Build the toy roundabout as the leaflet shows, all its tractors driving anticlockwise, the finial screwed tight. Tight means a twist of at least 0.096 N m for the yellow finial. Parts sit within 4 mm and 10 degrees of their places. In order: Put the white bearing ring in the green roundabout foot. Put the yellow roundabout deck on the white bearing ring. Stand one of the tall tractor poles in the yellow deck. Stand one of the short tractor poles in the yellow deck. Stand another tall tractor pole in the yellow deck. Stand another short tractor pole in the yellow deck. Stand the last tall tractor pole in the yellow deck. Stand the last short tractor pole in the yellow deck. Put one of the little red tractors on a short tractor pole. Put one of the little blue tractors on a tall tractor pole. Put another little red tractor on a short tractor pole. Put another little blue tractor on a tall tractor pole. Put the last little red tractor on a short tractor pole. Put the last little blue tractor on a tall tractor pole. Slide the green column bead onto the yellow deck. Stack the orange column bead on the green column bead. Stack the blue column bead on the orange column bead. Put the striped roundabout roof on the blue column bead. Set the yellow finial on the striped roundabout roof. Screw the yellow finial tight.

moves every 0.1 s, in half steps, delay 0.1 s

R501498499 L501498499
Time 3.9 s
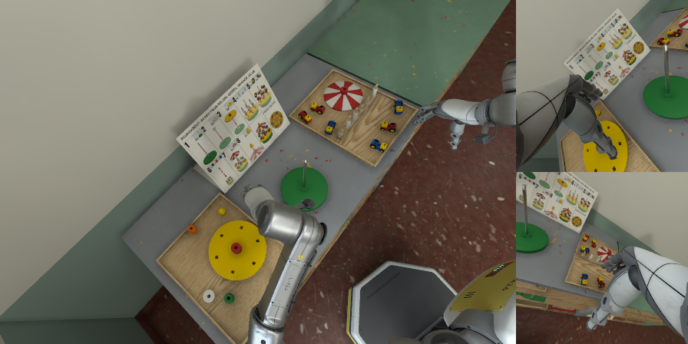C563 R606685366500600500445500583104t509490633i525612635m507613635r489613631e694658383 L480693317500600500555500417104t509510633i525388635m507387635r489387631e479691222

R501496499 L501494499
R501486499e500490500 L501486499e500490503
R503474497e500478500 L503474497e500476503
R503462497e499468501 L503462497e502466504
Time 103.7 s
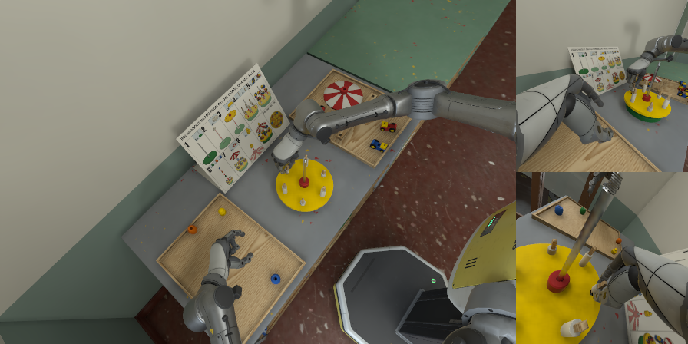C563 R496729368496600496420495441004t516535634i518564636m507548568r489547560e604678392 L463710295553575539540518410032t513482634i517416635m507453580r489456571e491661179

hold
hold
hold
R505496501
hold
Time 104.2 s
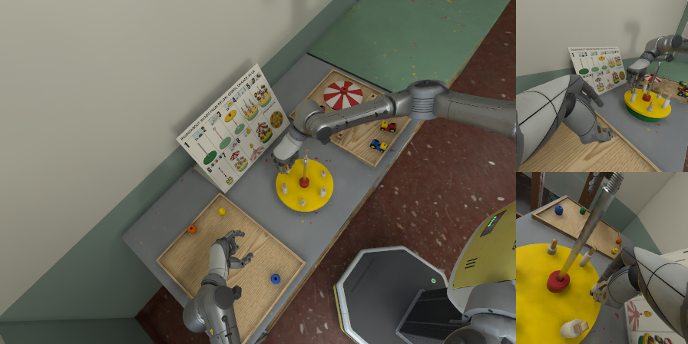C563 R496729368496600496420495441004t516535634i518564636m507548568r489547560e604678393 L462710295553575539540518410032t513482634i517416635m507453580r489456571e491661179

hold
hold
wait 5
R501502502501504497500
R501504502502506496500t504514495
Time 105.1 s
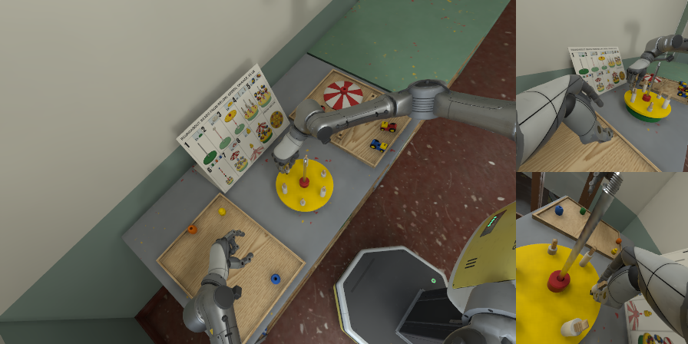C563 R496729368497600497419495442004t516535634i518564636m507548568r489547560e604678392 L463710295553575539540518410032t513482634i517416635m507453580r489456571e491661179

R500504500502506496500
R500506500502506496500t504514496
R501508502
R503510501502502499500t504514496i501486495
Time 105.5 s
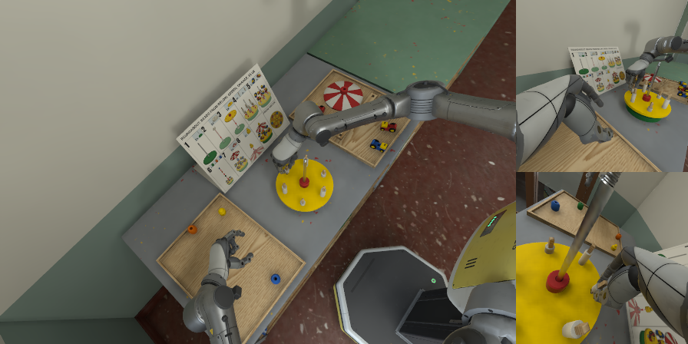C563 R496731368499600498417498445004t516535634i518564636m507548568r489547560e603678392 L462710295553575539540518410032t513482634i517416635m507453580r489456571e491661179

R503512501t504514496
R503514501t504514496
Rt504514496
R504502500t504514496
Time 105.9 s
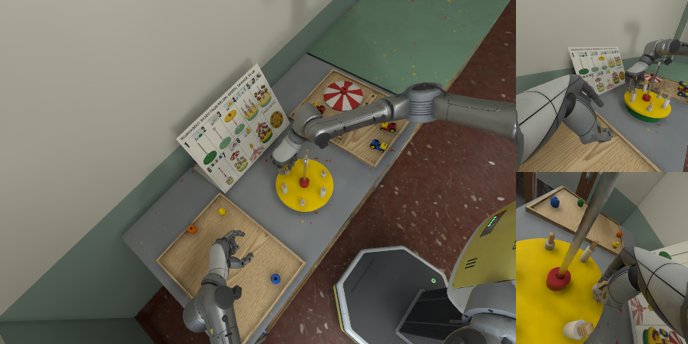C563 R496734368500600499416499445004t516535634i517564635m507548568r489547560e603679391 L462710295553575539540518410032t513482634i517416635m507453580r489456571e491661179

Rt504514496
Rt504514496
Rt503510497i502490497
Rt501504499i500497499
Rt500499500i500501500
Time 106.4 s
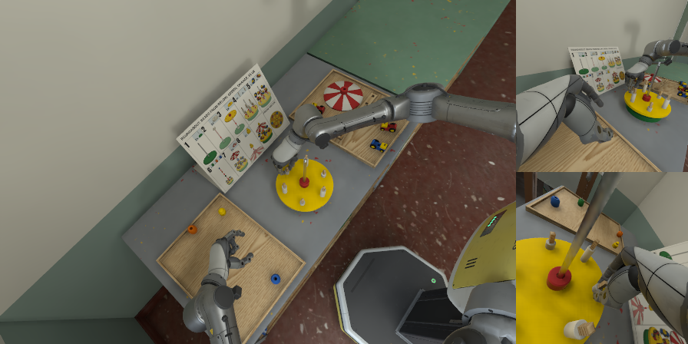C563 R496734368500600499416499445004t516535634i517564636m507548568r489547560e603679391 L462710295553575539540518410032t513482634i517416635m507453580r489456571e491661179

hold
Rt500499500
Rt500499500i500501500
R502496499t500497500i500503500
R502482499t499493500i499509500m500500502r500499503e493486507
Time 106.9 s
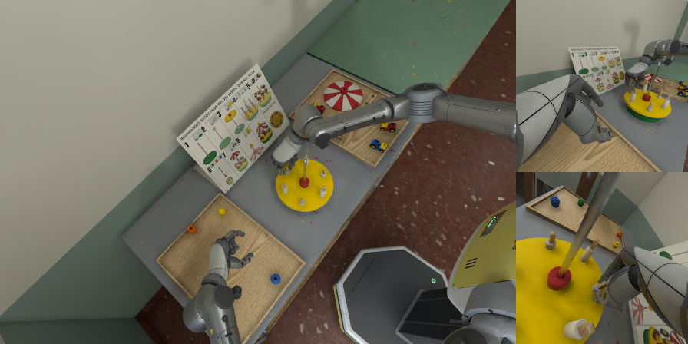C563 R496734368500600499416499445008t516533634i517566636m507548568r489547560e603679391 L462710295553575539540518410032t513482634i517416635m507453580r489456571e491661179

R505468504t498491500i499511500m500497505r500499506
R515460528500510500500t498489500i499511500m500499507r500499506
R527466552498522501500t498489500i500510500m500500504r500499506
R537482571498530501500t498489500i500510500m499501506r500498505
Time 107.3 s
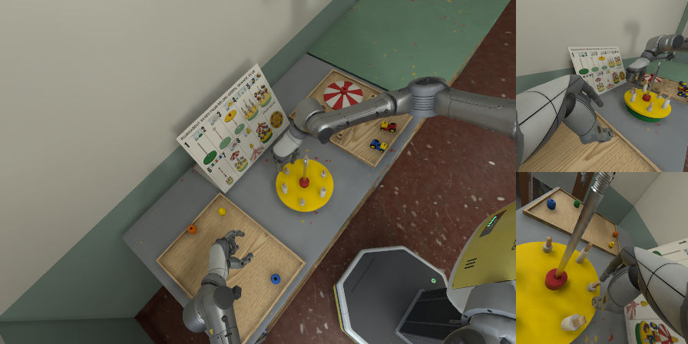C563 R498727374499600499412499452026t514521634i516580636m507547575r489545567e607676395 L462710295553575539540518410032t513482634i517416635m507453580r489456571e491661179

R542500580500534500500t498489500i500511500m499500505
R542508584500536500500t498489500i500511500r500499502
R541510583500536500500t498489500i500511500m500500502
R541510583500536500500t499493500r500500501
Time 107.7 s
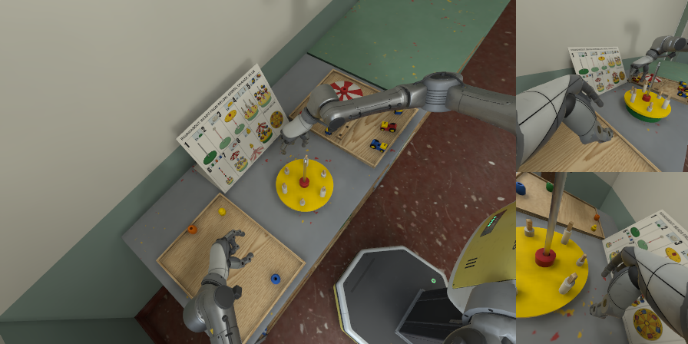C563 R506728392499600498403499476047t511507634i516594636m506547579r489543571e619678399 L463710295553575539540518410032t513482634i517416635m507453580r489456571e491661179

R542510584503536501500
R542510584503536501500
R544510583501536502500t500501500
R543510582501536502500
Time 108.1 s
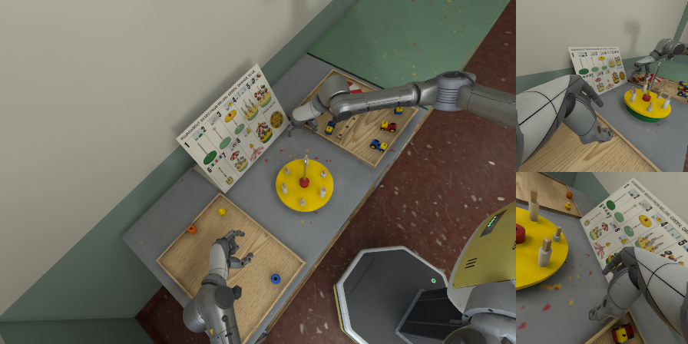C563 R513730408498600499400498500052t511504634i516597636m507547580r489544571e626679400 L463710295553575539540518410032t513482634i517416635m507453580r489456571e491661179

R541510583502536499500
R541510583502536499500
R541508583501536502500
R541510583501536502500
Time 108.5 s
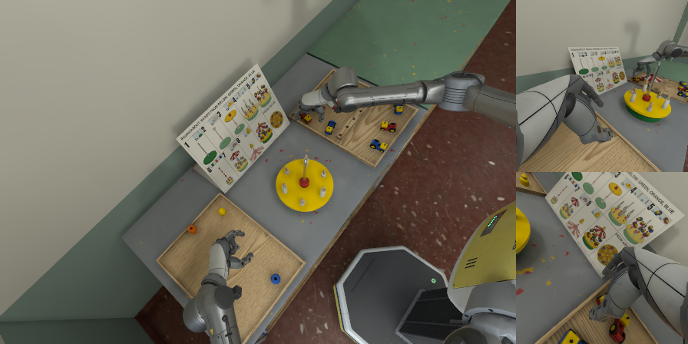C563 R523733428498600499405498530051t511504634i516597636m507547580r489544571e634682400 L462710295553575539540518410032t513482634i517416635m507453580r489456571e491661179

R541510583502536499500
R540512581502534499500
R536516574502532499500
R527522552503522501500
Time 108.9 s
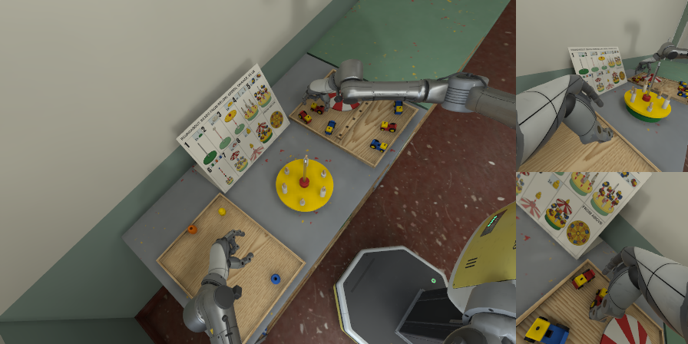C563 R531736446498600500415499553051t511504634i516597636m507547580r489544571e635683399 L463710295553575539540518410032t513482634i517416635m507453580r489456571e491661179

R517524527503512501500
R508514509502506499500
hold
hold
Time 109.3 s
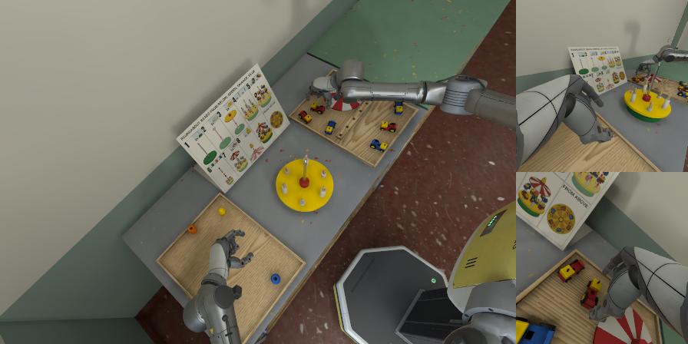C563 R533739449498600501419498558051t511504634i516597636m507547580r489544571e635684398 L463710295553575539540518410032t513482634i517416635m507453580r489456571e491661179

hold
hold
R501500497
R499500498
hold
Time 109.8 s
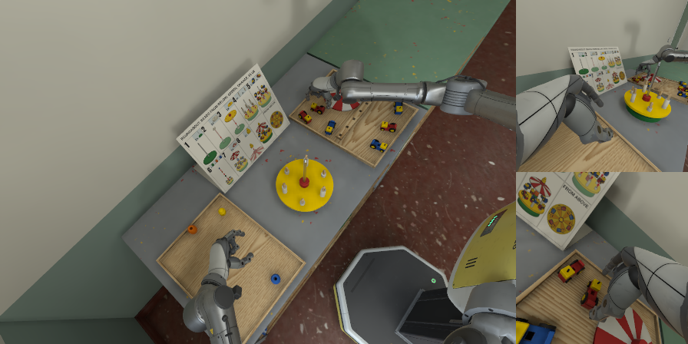C563 R532739449499600501418498558051t511504634i516597636m507547580r489544571e635684398 L463710295553575539540517410032t513482634i517416635m507453580r489456571e491661179

hold
hold
R503512498t500501500i500498500
R503526498t500503500i500497500
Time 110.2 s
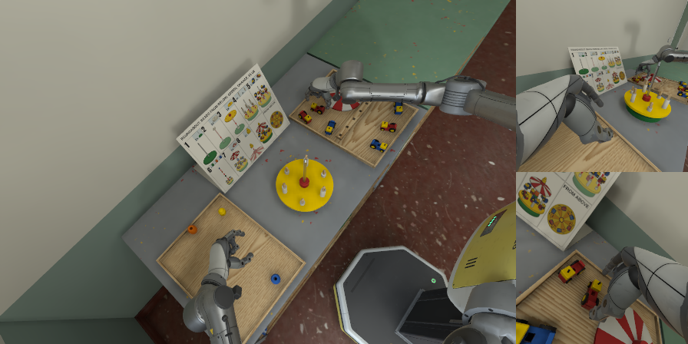C563 R532739449498600501418498558051t511504634i516597636m507547580r489544571e635684398 L463710295553575539540518410032t513482634i517416635m507453580r489456571e491661179

R502534499
R503530501t500503500i500497500
R503518498501500502500t500503500i500497500
R503506498501498502500i500497500
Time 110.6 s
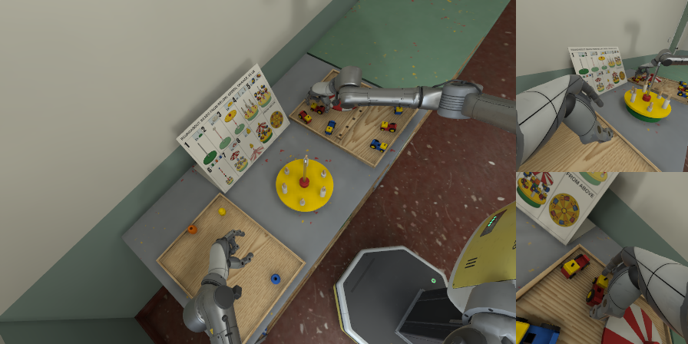C563 R532746449499600501418498558047t511507634i516594636m507547580r489544571e633687396 L462710295553575539540517410032t513482634i517416635m507453580r489456571e491661179

Rt500503500i500496500
Ri500496500
Rt500502500i500496500
Rt500502500i500496500
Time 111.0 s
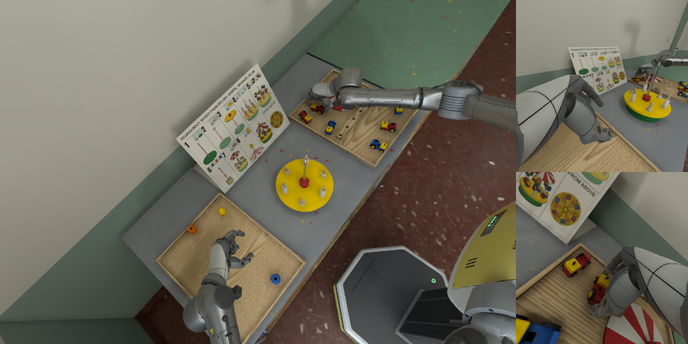C563 R532747449498600501418498557041t512510634i516588636m507547580r489544571e633687396 L463710295553575539540518410032t513482634i517416635m507453580r489456571e491661179

Ri500496500
Ri500495500
Rt500502500i500495500
Ri500494500
Rt500500499i501497500
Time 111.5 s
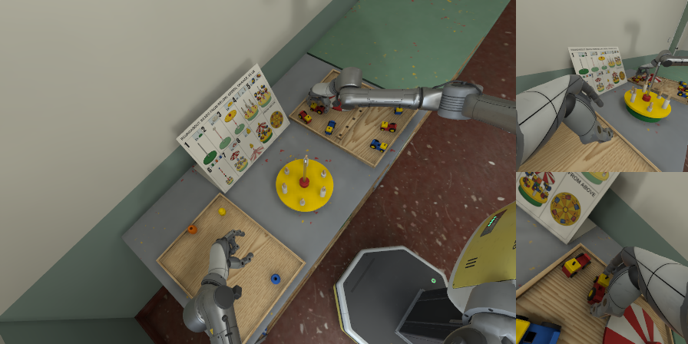C563 R532747449498600501418498557037t512511634i516583636m507547580r489544571e633687396 L463710295553575539540518410032t513482634i517416635m507453580r489456571e491661179

R502496499t500506500i501492499m500500498r500500498
R502484499t500512499i501488498m500500496r500500497
R500464496500498500500t501514499i501487497r500500497e501482513
R493440481500492500500t501516498i501485497m500500497r500500497e507472519
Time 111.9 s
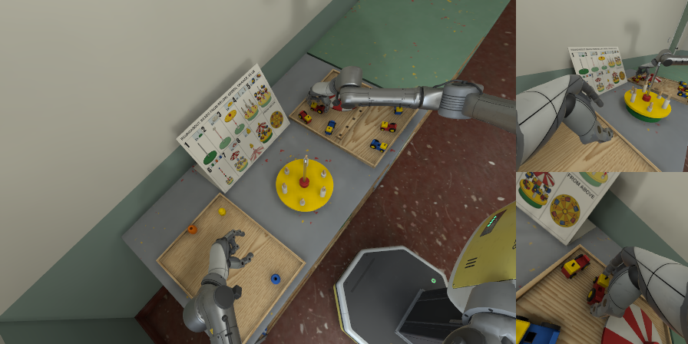C563 R532743449498600501418498557036t512512634i516581635m507547576r489544569e634686397 L463710295553575539540517410032t513482634i517416635m507453580r489456571e491661179

R488424465500482500500t501516498m500500497r500500497
R479430447500472500500t501516499m500500497r500500497
R472446435499466498500t501515499m500500497r500500497
R470464427497464499500t501515499m500500497r500501497
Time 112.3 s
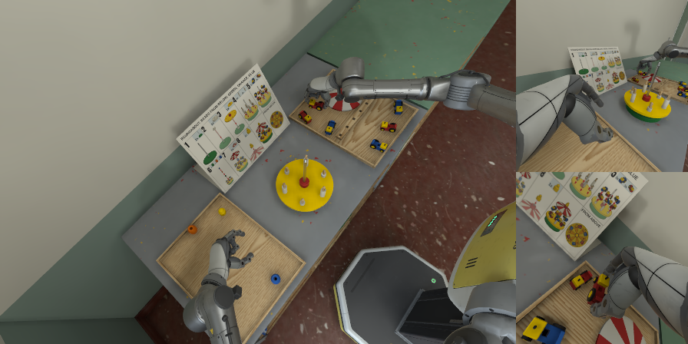C563 R528731440498600502410497544036t512512634i516581635m507547573r490544566e637681400 L463710295553575539540518410032t513482634i517416635m507453580r489456571e491661179

R470474427498464501500t501516499m500500497r500501497
R471480429498464501500t501516499m500500497r500501497
R470484427497462499500t501516499m500501497
R470486427497462499500t501516499r500501498
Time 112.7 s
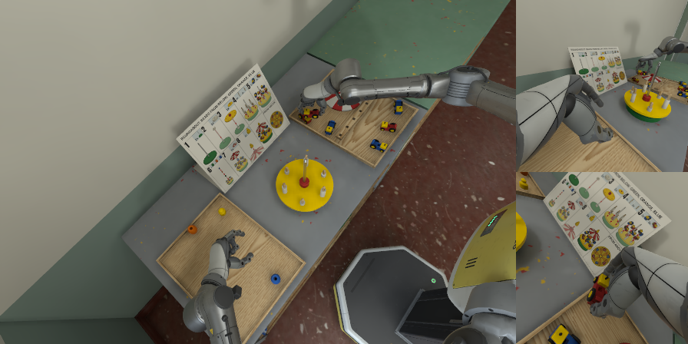C563 R521726423498600501401498515036t512512634i516581635m507547569r489545561e634677402 L463710295553575539540518410032t513482634i517416635m507453580r489456571e491661179

R468486428498464501500t501516499
R468486428500464500500t501516499m500501499r499502499
R470486427500464500500t501516498
R470486427498464501500t501516498
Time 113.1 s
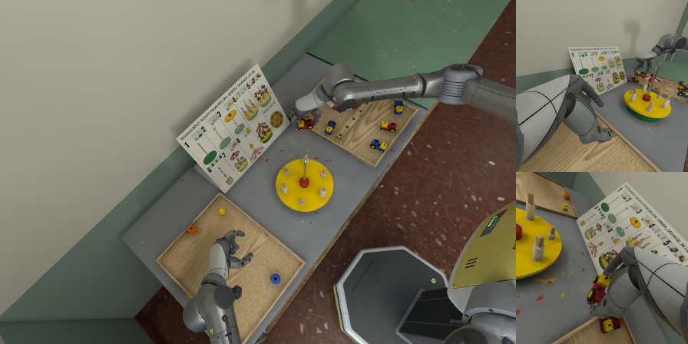C563 R515723409498600501400498492036t512512634i516581635m507548568r489546560e629675402 L463710295553575539540517410032t513482634i517416635m507453580r489456571e491661179

R471486429498462501500t501516498
R472486431497464499500t501515499
R471486429497464499500t501515499
R469484430500464500500t501515499
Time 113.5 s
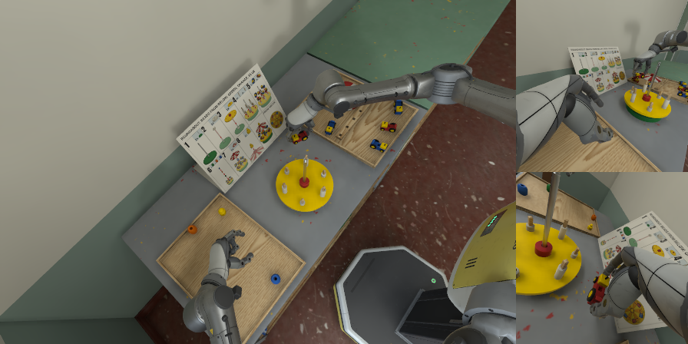C563 R507721392498600499408498462037t512512634i516581635m507549567r488547560e618673401 L463710295553575539540517410032t513482634i517416635m507453580r489456571e491661179

R471486429500464500500t501516499
R472488431500464500500t501516499
R472486431498464501500t501516499
R472490431497466499500t501516498
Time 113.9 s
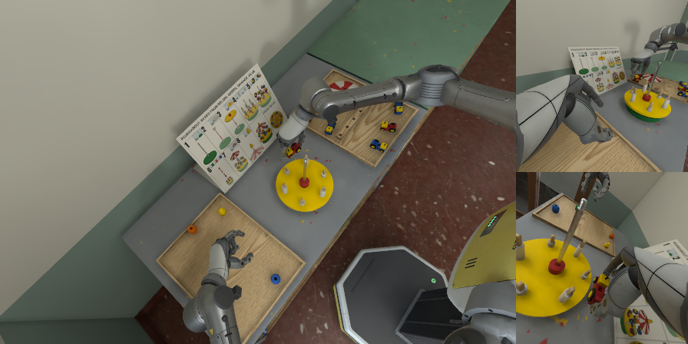C563 R500718377498600499421498438037t512512634i516581635m507549567r488547560e607670398 L462710295553575539540517410032t513482634i517416635m507453580r489456571e491661179

R475496436500468500500t501516498
R483508457500478500500t501516498
R494520478500490500500t501515499
R501514495t501515499
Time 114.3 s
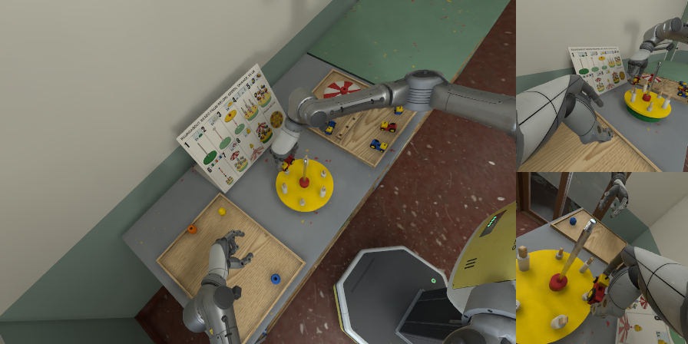C563 R496720367499600499433498426036t512512634i516581635m507549567r488547560e599670394 L462710295553575539540518410032t513482634i517416635m507453580r489456571e491661179

R504504500498500501500t501515499
R503498501t501516499
Rt501516499
Rt501516499
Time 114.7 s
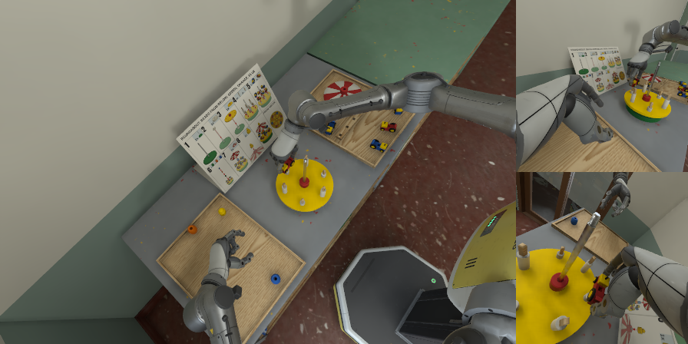C563 R496721367499600498433497426037t512512634i516581635m507549567r488547560e599671394 L463710295553575539540518410032t513482634i517416635m507453580r489456571e491661179

Rt501516499
Rt501516499
Rt501516498
Rt501516498
Rt501516498
R503504501502500499500t501515499
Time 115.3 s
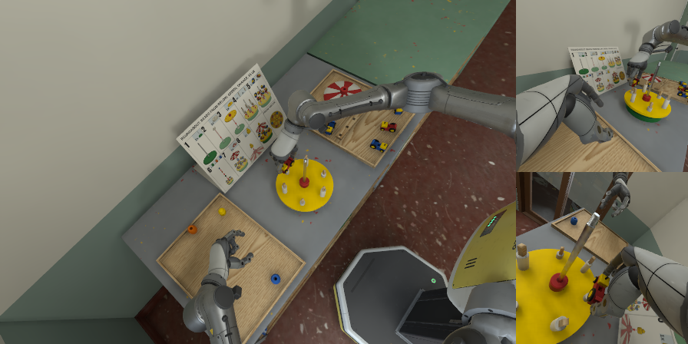C563 R496721367499600498433497426036t512512634i516581635m507549567r488547560e599671394 L463710295553575539540518410032t513482634i517416635m507453580r489456571e491661179

R503510501501500497500t501515499
R502512499t501515499
R502512499t501516499
R503518501t501516499
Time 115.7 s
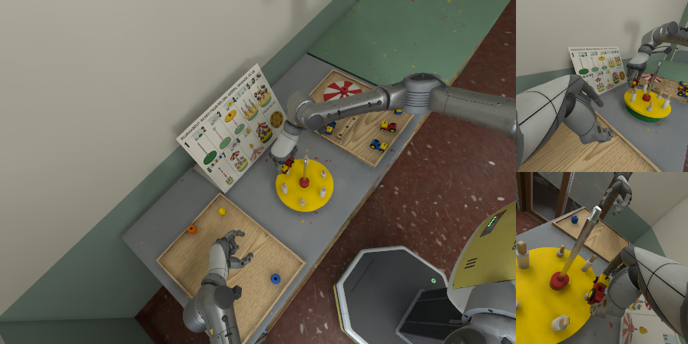C563 R496723367500600498433499426037t512512634i516581635m507549567r488547560e598671393 L462710295553575539540518410032t513482634i517416635m507453580r489456571e491661179

R504524502t501516499
R504526500t501516498
R503524498t501516498
R502514499t501516498
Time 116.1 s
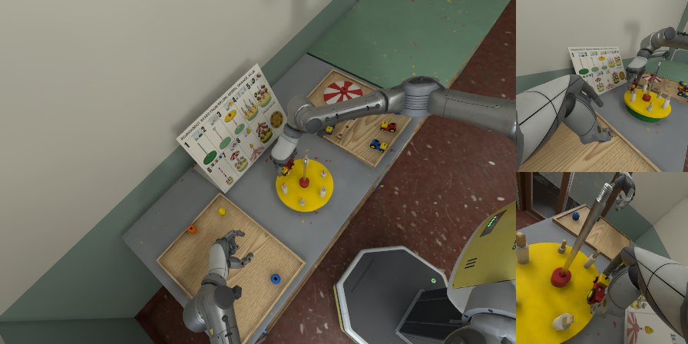C563 R496729367500600498433499426036t512512634i516581635m507549567r488547560e598674391 L462710295553575539540518410032t513482634i517416635m507453580r489456571e491661179

R503504501t501515499
Rt501515499
Rt501515499
Rt501516499
Rt501516499
Rt501516499
R505498501t501516499
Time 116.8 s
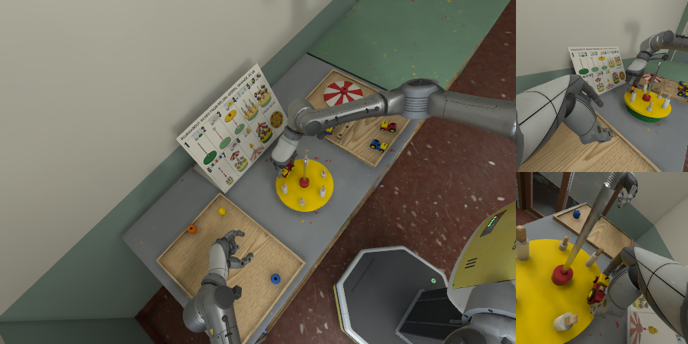C563 R496730367500600498433499426037t512512634i516581635m507549567r488547560e598674391 L462710295553575539540518410032t513482634i517416635m507453580r489456571e491661179

Rt501516499
Rt501516498
R502498499t501516498
Rt501516498e493492500
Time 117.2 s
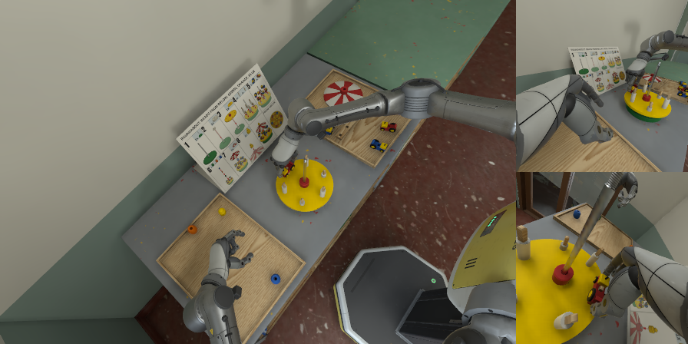C563 R496730367500600498433499426036t512512634i516581635m507549567r488547560e598674391 L463710295553575539540518410032t513482634i517416635m507453580r489456571e491661179

Rt501515499
Rt501515499
Rt501515499
Rt501516499
Rt501516499
Rt501516499
Rt500511499i501490499
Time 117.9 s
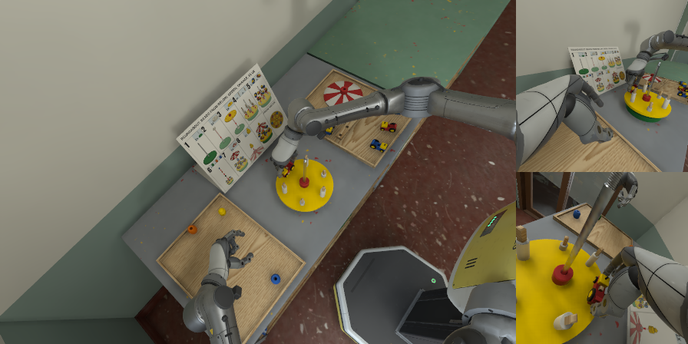C563 R496730367500600498433499426037t512512634i516581635m507549567r488547560e598673392 L462710295553575539540518410032t513482634i517416635m507453580r489456571e491661179

Rt500503500i500497500
Rt500499500i500501500
hold
Rt500499500
Rt500499500i500501500
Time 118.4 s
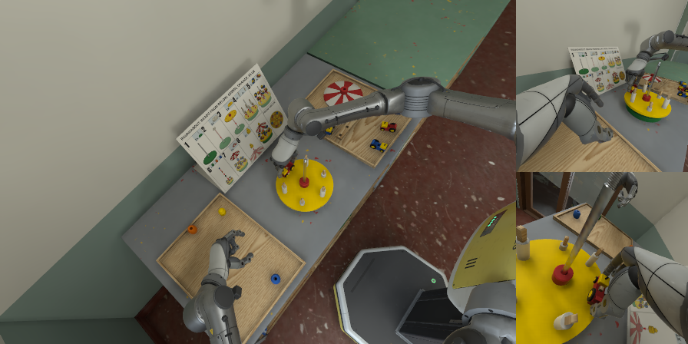C563 R496730367500600498433499426039t512510634i516583635m507549567r488547560e598673392 L462710295553575539540518410032t513482634i517416635m507453580r489456571e491661179

R503496501t499497500i500503500
R503488501t499493500i500510500m500499504r500498504
R504478500t499495500i500510500m500499506r500499505
R504466500t500498500m500500506r500499506
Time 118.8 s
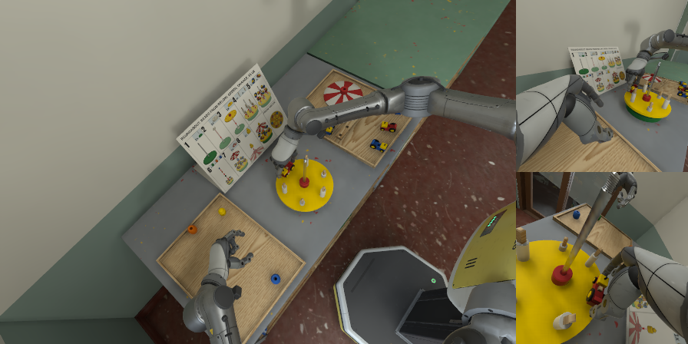C563 R496728367500600498433499426049t511504634i516591635m507548571r489545563e598673392 L462710295553575539540518410032t513482634i517416635m507453580r489456571e491661179

R503460501t500502500m500500507r501499506
R503466501t500503500m500500506r501499505
R503476501t500503500m500499505r500498504
R502488499500498500500m500499503
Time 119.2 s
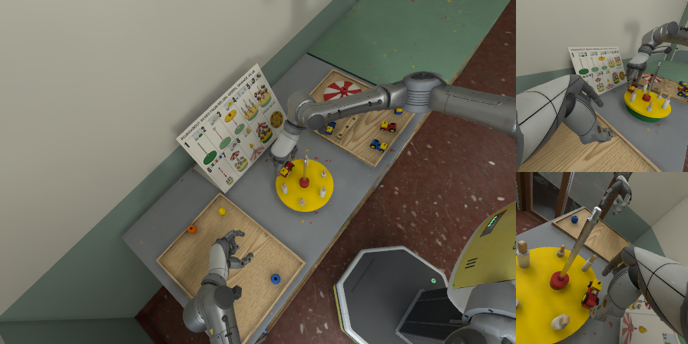C563 R496722367500600498433499426048t511506634i516593635m507548578r489544569e598670394 L463710295553575539540518410032t513482634i517416635m507453580r489456571e491661179

hold
R504498500r500500501
R504498500
R505496501500502500500i500498500
R508484505500504500500t500503500i500495500
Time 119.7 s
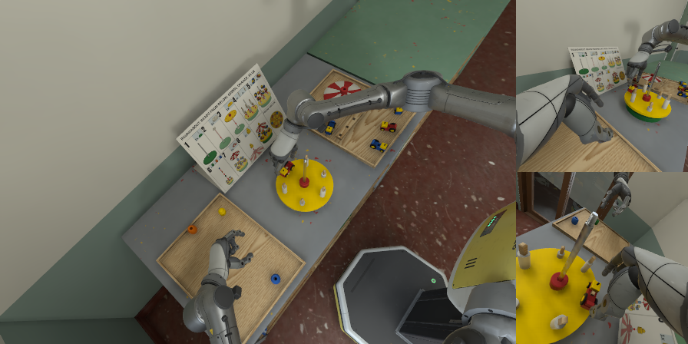C563 R496721367500600498433499426046t512508634i516593635m507547580r489543571e598669394 L462710295553575539540518410032t513482634i517416635m507453580r489456571e491661179

R512472512499508498500t501507500i500491500
R526474527495518496500t501509500i500489500
R537482541491528494500t501509500i500495500
R544494548489532493500t500503500i500499500
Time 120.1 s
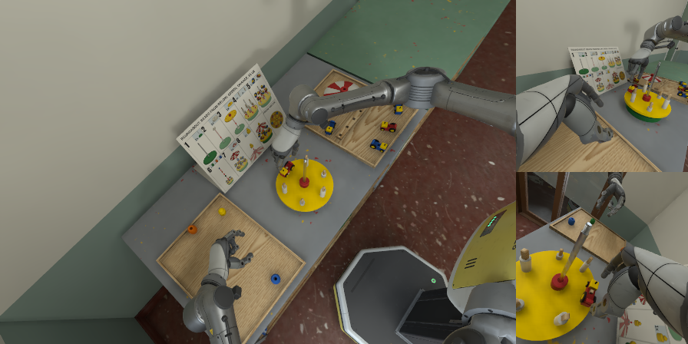C563 R498717370501600497428499431036t512513634i516585635m507547580r489543571e601668397 L462710295553575539540518410032t513482634i517416635m507453580r489456571e491661179

R545504550489534493500t500501499i501495499m500500499r500500499
R545510550490534495500t499497500i500498500m500501500r501500500
R544514548490534495500t500501500i500498500
R545516547488534496500t501504500m500500501
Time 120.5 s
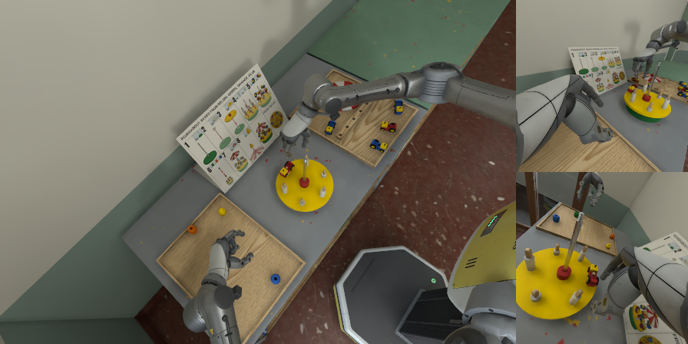C563 R508718382505599487411498454031t513516634i516580635m507547580r489543571e616671402 L463710295553575539540518410032t513482634i517416635m507453580r489456571e491661179

R546518549488534496500i500496500
R546520549489534497500t501509499i501490499m500500497r499500497
R546518552489534497500t500501500i500501500m500501500r499500500
R547518551487534498500m500500501e554508504
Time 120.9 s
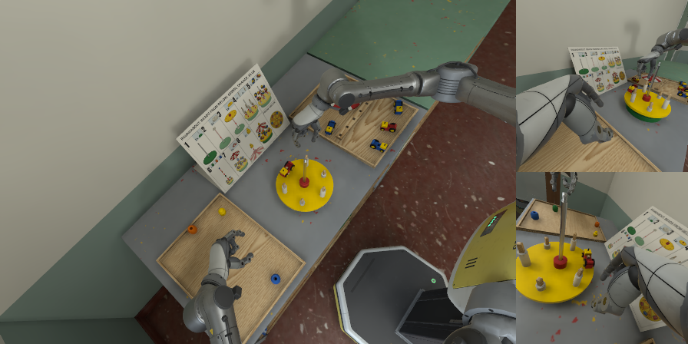C563 R517722392503597477402498478022t514523634i517575635m507547578r489543570e629674403 L463710295553575539540518410032t513482634i517416635m507453580r489456571e491661179

R546518549488534500500m500500502r500500502e553508503
R548520548488534500500
R548520548487534501500
R546518549488534503500
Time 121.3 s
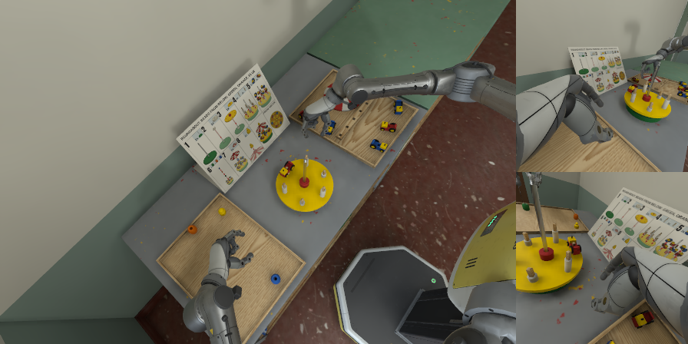C563 R525725401498595469400498501027t514521634i516581635m507547580r489543571e639676403 L463710295553575539540518410032t513482634i517416635m507453580r489456571e491661179

R546518549489534502500
R548520548489534502500
R548520548489534505500
R547522546490532506500
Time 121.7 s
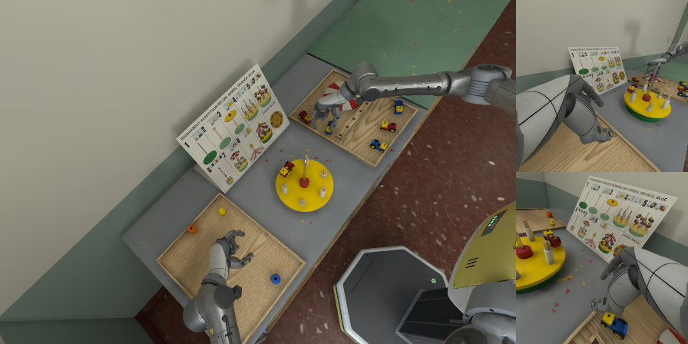C563 R536730413486591462404498529027t514521634i516581635m507547580r489543571e654679401 L463710295553575539540518410032t513482634i517416635m507453580r489456571e491661179

R542524542491530505500
R531528528493522504500
R518526515497512502500
R508514505
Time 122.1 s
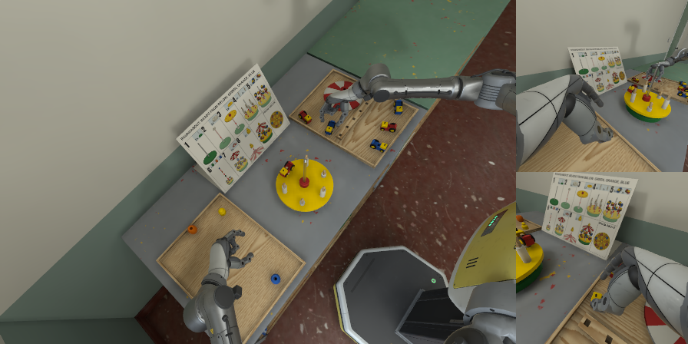C563 R543736421476588460412497547027t514521634i516581635m507547580r489543571e660683398 L463710295553575539540518410032t513482634i517416635m507453580r489456571e491661179

R502504499
hold
R502498499
hold
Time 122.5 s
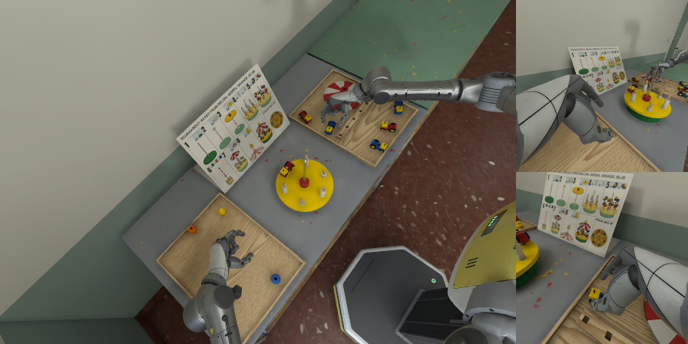C563 R543737421475588460412497548027t514521634i516581635m507547580r489543571e660683398 L463710295553575539540518410032t513482634i517416635m507453580r489456571e491661179

hold
R502512499t500502500i500498500
R501526497t501505500i500495500
R501534497
R502530499t501504500i500495500
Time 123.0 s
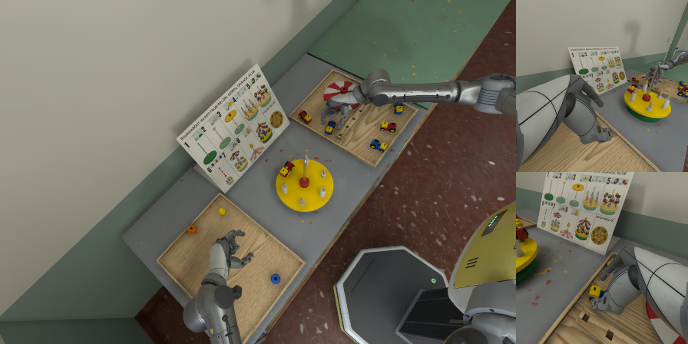C563 R543742421475588460412497548021t514525634i517577635m507547580r489543571e659685396 L463710295553575539540517410032t513482634i517416635m507453580r489456571e491661179

R502518499t501503500i500495500
R502506499t501503500
Rt501503500i500495500
Rt501503500i500495500
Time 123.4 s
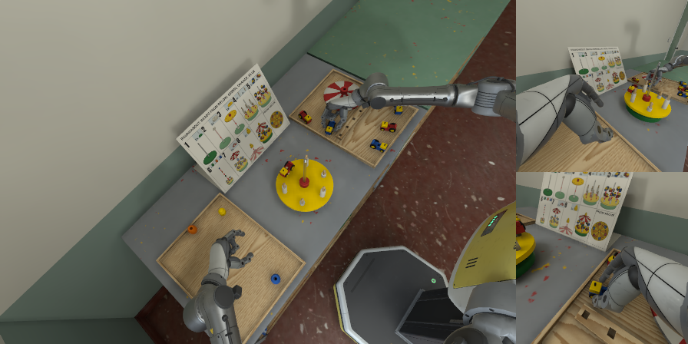C563 R543744421475588460412497548015t515528634i517572635m507547580r489543571e658686396 L463710295553575539540518410032t513482634i517416635m507453580r489456571e491661179

Rt501503500i500495500
Rt501503500i500495500
Rt500503500i500495500
Rt500503500i500495500
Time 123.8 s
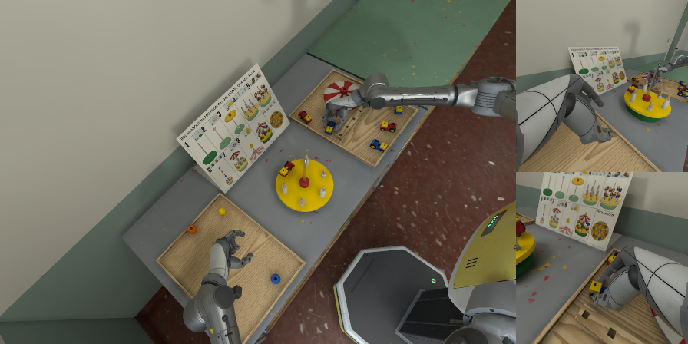C563 R543744421475588460412497548010t515531634i517567636m507547580r489543571e658686396 L463710295553575539540517410032t513482634i517416635m507453580r489456571e491661179

Rt500501500i500497499
Rt500507498i501492497m500500498r500500498
Rt501513496i502488495m500500496r500500497
R502496499t501515496i502487496r500500497
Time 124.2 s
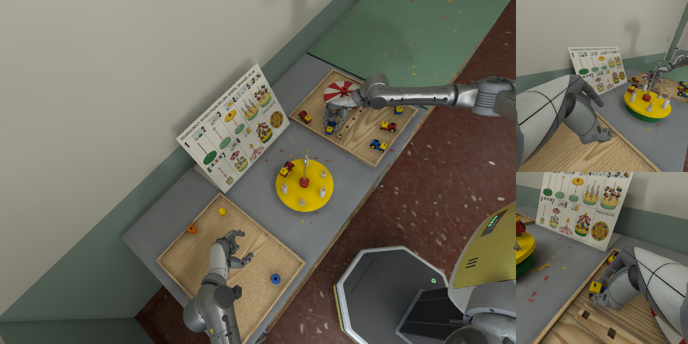C563 R543744421475588460412497548009t515531634i517565635m507547579r489543570e658686396 L463710295553575539540518410032t513482634i517416635m507453580r489456571e491661179

R502482499t501515496m500500497r500500497
R500462496500502500500t501514496m500500497r500500497
R492436484500512500500t501514496m500500497r500500497
R483422468500524500500t501514496i502487495m500500497r500500497
